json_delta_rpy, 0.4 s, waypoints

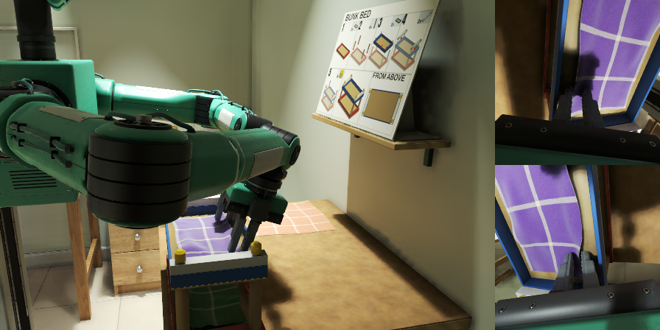R 440 -315 156, -34 0 -94, 94 -1 -34, 13. L 441 -148 154, -34 0 -94, -94 1 34, 15. Base. Camera 292 -1020 518, 22 94 -26, 97 -23 0

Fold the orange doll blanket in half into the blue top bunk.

{"right": {"position": {"x": 0.9, "y": 0.0, "z": 1.4}, "rotation": {"roll": -0.1, "pitch": 0.1, "yaw": 0.0}}, "left": {"position": {"x": 1.2, "y": 0.9, "z": 1.2}, "rotation": {"roll": 0.6, "pitch": -0.1, "yaw": 0.0}, "grip": 0.11}, "base": {"forward": -0.1, "left": -0.1, "turn_left": 0.0}}
